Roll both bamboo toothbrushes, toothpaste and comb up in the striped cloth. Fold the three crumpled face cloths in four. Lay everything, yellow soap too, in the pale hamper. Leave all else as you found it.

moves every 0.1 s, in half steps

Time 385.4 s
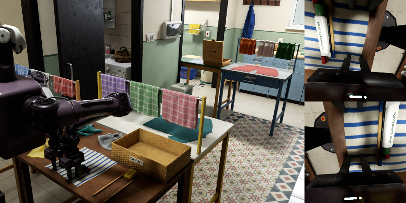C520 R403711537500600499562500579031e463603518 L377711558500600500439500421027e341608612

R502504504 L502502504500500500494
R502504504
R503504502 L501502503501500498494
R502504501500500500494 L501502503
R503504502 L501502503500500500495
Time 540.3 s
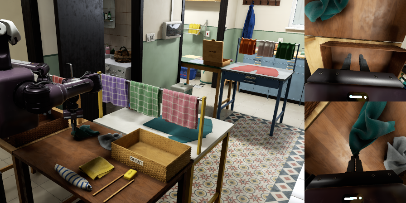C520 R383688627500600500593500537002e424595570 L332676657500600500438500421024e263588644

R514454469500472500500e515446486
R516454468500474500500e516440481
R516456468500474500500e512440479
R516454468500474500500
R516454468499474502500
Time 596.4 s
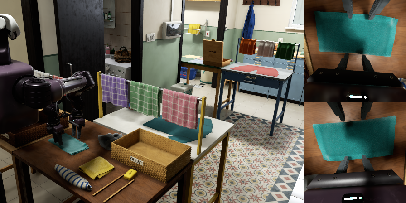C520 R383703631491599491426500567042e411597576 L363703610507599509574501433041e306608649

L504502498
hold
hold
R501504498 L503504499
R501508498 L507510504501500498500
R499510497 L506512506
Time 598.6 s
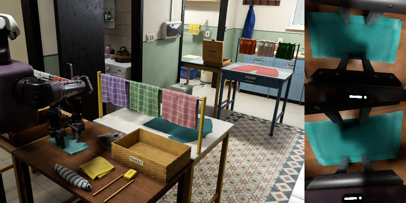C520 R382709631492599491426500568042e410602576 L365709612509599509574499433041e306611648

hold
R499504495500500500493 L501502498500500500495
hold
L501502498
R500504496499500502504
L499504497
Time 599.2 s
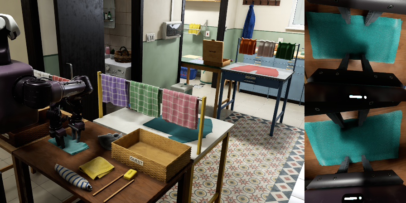C520 R382709631492599491426500568035e409603576 L365710612509599509574499433036e306611648

hold
R500506496500500500495 L501502498500500500494
hold
L500504500
hold
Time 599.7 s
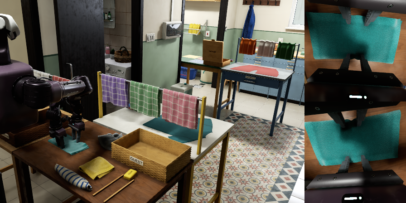C520 R382710631492599491426500568036e409603576 L365710612509599509574499433031e306611648

R500504496
hold
R499506495500500500494 L499504497500498500495
hold
hold
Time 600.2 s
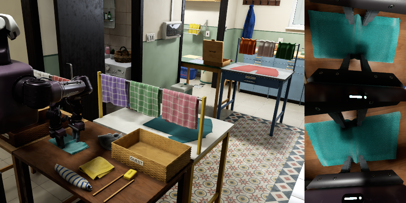C520 R382710631492599491427500568025e409603576 L365710612509599509574499433026e306611648

R500504496
R500504496500498500495 L498504499500500500494
hold
R500506496500500500494 L501504498500500500495
hold
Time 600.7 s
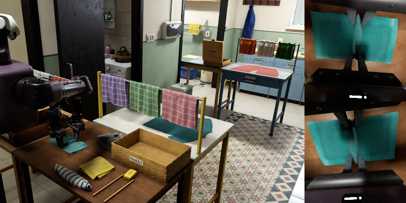C520 R382709631492599491426500567016e409603576 L365710612509599509574499433016e306611648

R499504497500500500493 L499504497499500502494
hold
R500506496500500500496 L501504498500500500496
hold
R500506496500500500495 L499504497
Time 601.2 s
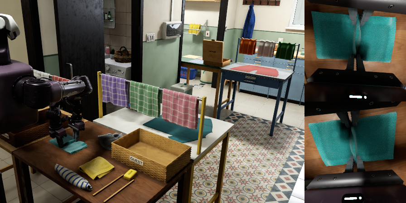C520 R382709631492599491426500567009e409603576 L365710612509599509574499433007e306611648

R500506496500500500495
R500504496
hold
R500506496
hold
hold
R500504496
hold
R500506496
hold
hold
hold
R500504496
hold
hold
R500506496
hold
hold
hold
R500504496
L499506497
hold
R500506496 L499504497
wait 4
R500504496
hold
hold
R500506496
hold
hold
R500504496
hold
hold
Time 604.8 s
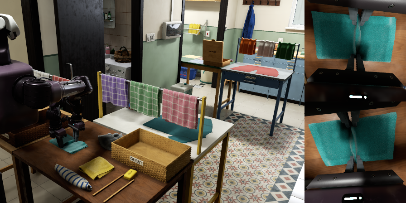C520 R382709631492599491426500567008e409603576 L365710612509599509574499433007e306611648

R500506496
hold
hold
R500504496
hold
R500506496
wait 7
R500504496
hold
R500506496
hold
hold
L499504497
hold
hold
R500496496 L499494497
R500488496 L499484497
R502482497 L499480497501502503500
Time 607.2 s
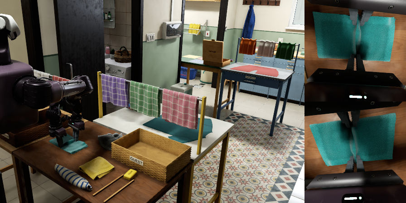C520 R382708631492599491426500567008e410602576 L365708612509599509574499433006e306610648

R502476497 L499476497
R500468496 L499468497
R500460496 L499460497
R500456496 L499456497
R501456498 L499456497
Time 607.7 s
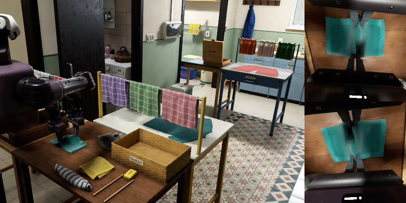C520 R382699631492599492426500567008e414596575 L365699612508599509574500432006e305606649

R499456497 L499458497e501474505
R500458496 L502458497e506466506
R500458496 L502458497e497484505
R502458497499502502500 L501460498500502500500e487514499
R501468498499512502500 L496470507500512500500e478506501
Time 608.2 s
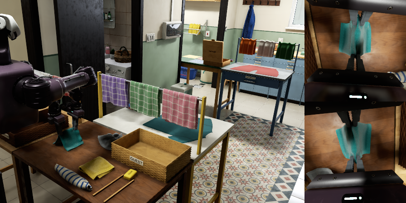C520 R382688631491599491426500568008e416589574 L365687612508599509573500432006e304602650

R504478498500524500500 L492478518500524500500e476474505
R505482496500530500500 L492482521500530500500e475460507
R506482497500532500500 L493482519500530500500e476458505
R506482497500532500500 L492482521500530500500e476458502
R505482496500532500500 L492482521500530500500e471470502
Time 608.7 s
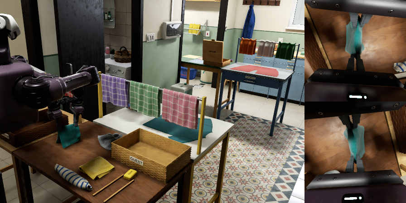C520 R384682631490599494447500585008e421589572 L363682619510599506553500415006e297593652

R504482498500530500500e507490495 L492482521500530500500
R504484498500530500500e505482496 L492482521500530500500
R504484498500530500500 L492482521502530501500
R506480497500532500500 L495482520502530501500
R506482497500532500500 L495482520500530500500
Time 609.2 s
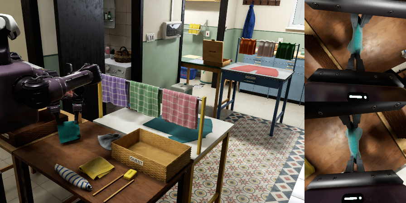C520 R385678631488599497474500596007e424586570 L361677625511599503526500404006e289589652

R505484496500530500500e505492496 L492484521500530500500
R500488500500530500500e501486498 L495488525500530500500
R496494502500530500500e500496500 L498494527500530500500
R495498501500530500500 L500498528502530501500
R496498502500530500500 L503498527502528501500
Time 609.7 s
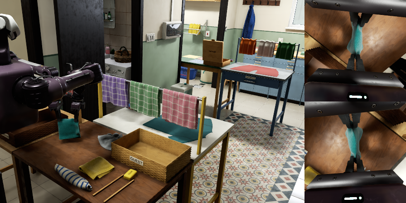C520 R385675632488599500502500600007e425584569 L360675633512599500498500400006e284587651

R496498502500530500500 L504496525500528500500e496490500
R496496502500530500500 L503496527500530500500
R494496503500530500500 L502496529500530500500
R494498503500530500500 L500498528500530500500
R494498503502530501500e497496501 L502498529501530498500
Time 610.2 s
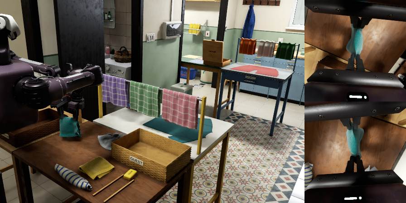C520 R383675634489599503530501595007e426587569 L361675641511599496470500405006e282586651

R495496501502530501500 L503496527501528498500e507494500
R496494502500530500500 L503496527502528501500
R496496502500530500500 L503496527502530501500
R496500502500530500500 L501498526500530500500
R496498502500528500500 L502496524500528500500
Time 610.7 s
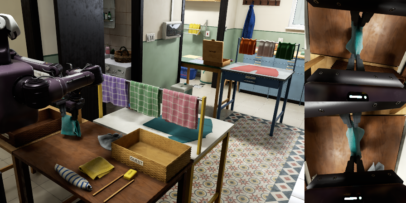C520 R382675636490599507556500583007e425587569 L361674650510599493444500417006e284584651

R496498500500518500500 L501498514500516500500
hold
hold
hold
hold
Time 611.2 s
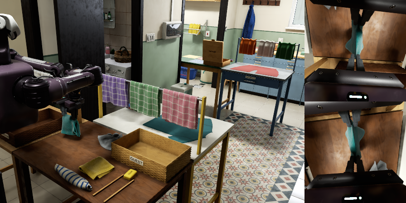C520 R381675636490599507562500579007e425587569 L361674652510599492438500421006e284584651

hold
hold
hold
hold
hold
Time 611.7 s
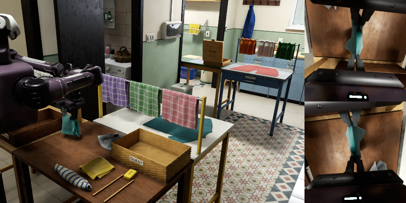C520 R381675636490599507562500579007e425587569 L361674652510599492439500421006e284584651

hold
hold
hold
hold
hold
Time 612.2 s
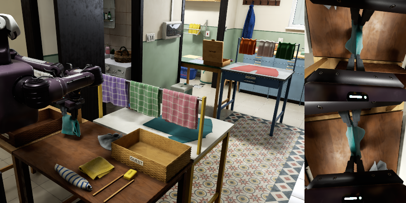C520 R381675636490599507562500579007e425587569 L361674652510599492439500421006e284584651

hold
hold
hold
hold
hold
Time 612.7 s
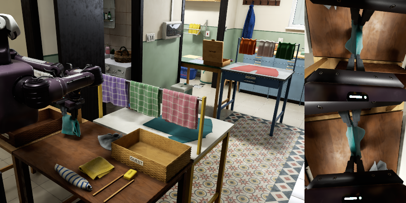C520 R381675636490599507562500579007e425587569 L361674652510599492439500421006e284584651

hold
hold
hold
hold
hold
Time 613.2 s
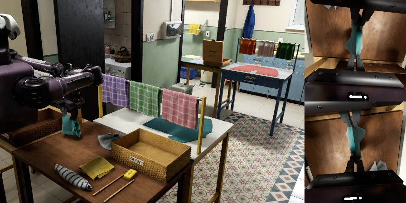C520 R381675636490599507562500579007e425587569 L361674652510599492439500421006e284584651

hold
R501508487504502498500 L500508488504502498500
R502518476505500496500 L500518477506502497500
R503522471505500496500 L501522470506500497500
R503522471505502496500 L498522471506500497500
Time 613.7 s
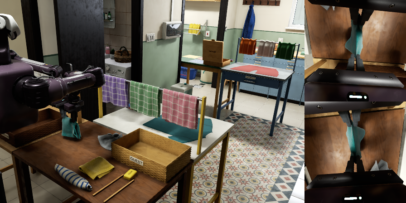C520 R382678632493599510561497579007e428589567 L361678648512599496438504422006e283586651

R494518471507500495500e512504491 L491520472506500494500
R484512472508500493500 L482514471507500492500
R478510471508502493500 L476512470508500493500
R477512468508502493500 L476510470510500494500
R480510470509500492500 L480510470508500493500
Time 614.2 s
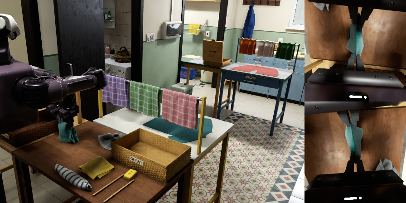C520 R377682625498598517561488578007e430590566 L357682641518598503439513422005e276589650

R482510471509500492500 L482512471508500493500
R482514471509500492500 L481514473508500493500
R481518473511500493500 L480516475511500493500e480508491
R480518475511500493500 L480518475511500493500e481508493
R481518473512500491500 L481518473509500492500e476510493
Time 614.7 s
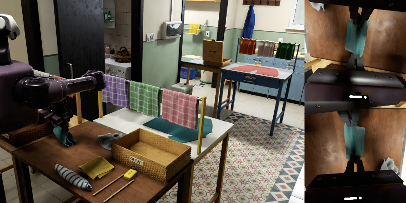C520 R372687618505596526560476576007e429593567 L352687634524596512440525424005e270591648

R483518474512500491500 L481518473509500492500
R483518474510500490500 L482518476512500491500
R484520477509500492500 L484522477511500493500
R485522478511500493500e478508515 L485524478509500492500
R487524479511500493500e476514514 L487522479509500492500
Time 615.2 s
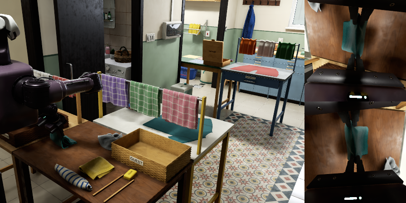C520 R367693612513592536557464573007e423596570 L347693628532592521443536427005e263596645

R485524478509500492500e473522514 L485522478509500492500
R485524478509500492500e470522515 L485524478509500492500e466526475
R484524479511500493500e469520514 L485524478509500492500e464528474
R484524479509500492500 L484524479510500494500e473526479
R487524479509500492500 L486524480510500494500e482528483
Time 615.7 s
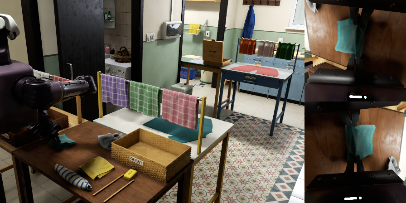C520 R363700607519588544554453570007e415602574 L343700622538588529445546430005e255602639

R487526479508500493500 L488526481509500492500e487530486
R489526480508500493500 L488526481509502492500e497534489
R486524480508500493500 L486522480508502493500e506532494
R486520480e479536497 L488518481506500494495e504530493
R492510486e495528493 L493510489e501520494
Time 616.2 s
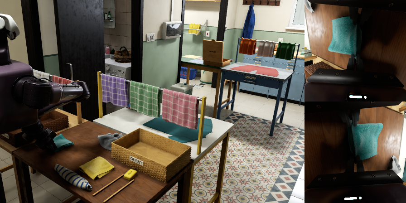C520 R359707602524583550551446566007e406611575 L339707617543583535448554434005e254611636

R500502493503500499500 L499504495e499506497
R502500497
hold
hold
hold
R503498499500500500505 L503496499502500501510
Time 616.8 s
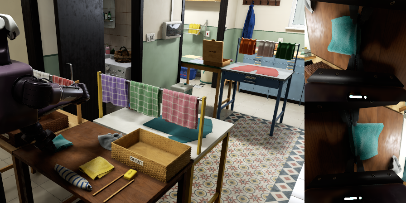C520 R359707601524583551551445566007e406612575 L338708617543583535448555434004e254612636

R503496502500500500510 L503494502502500501514
R503496502 L503494502
R503496502500500500519 L503496502500500500519
R503494502 L503496502
R503494502 L503494502
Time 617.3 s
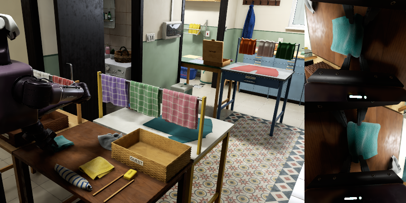C520 R360706602523583550551445566026e407611575 L339707618543583535448555434026e253611636

hold
R501498498
hold
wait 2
Re517532482
Re534564462
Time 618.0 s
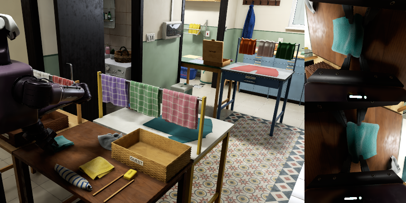C520 R360706603523583550551445566026e409614574 L339706619543583535448555434026e253611636

Re533574452
Re527574446
Re519572444
Re512564444
Re508560442
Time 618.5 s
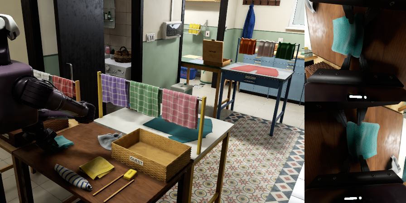C520 R360706602523583550551446566026e416634559 L339706618543583535448555434026e253611636

Re505556440
Re505546443
Re506534450
Re508522458
Re510514467
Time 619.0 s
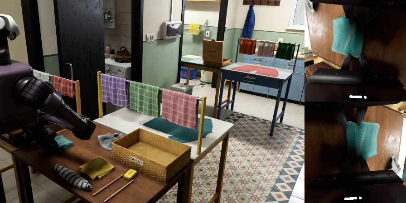C520 R360706602524583550551446566026e418646544 L339706618543583535448555434026e253611636

Re513506473
R501498498500500500500e514504476
Re515502479
Re516500481
Re515500483
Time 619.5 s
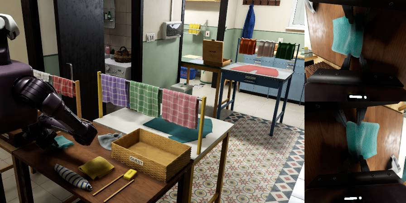C520 R360706602524583550552446566026e421648536 L339706619543583535448555434026e253610636

R497490494 L497492494
R493476484 L488478488e478492487
R490466478e495518469 L482466483e468488479
R490462473503500499500e492516470 L480462479e470484480
R491462476499500502500e480524463 L485462482497498501500
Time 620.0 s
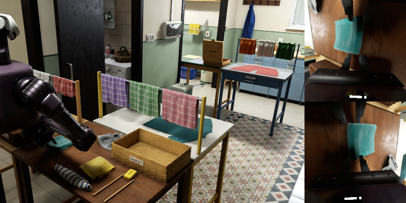C520 R358701599524583550551446566026e420652529 L337701616543583535448554434026e247608632

R494462487492500507500 L493464489491498504500
R497464494488502509500 L496470495491500508500
R500472493491500508500 L497484498494500506500
R500486496495500504500
hold
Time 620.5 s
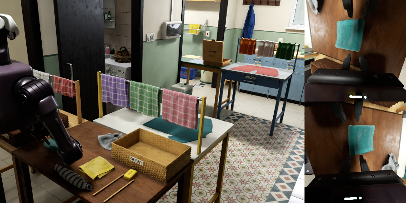C520 R357692596518588543555454570026e408661515 L335694615539587530447548431026e243601630

hold
hold
hold
Re521492503
Re534486506
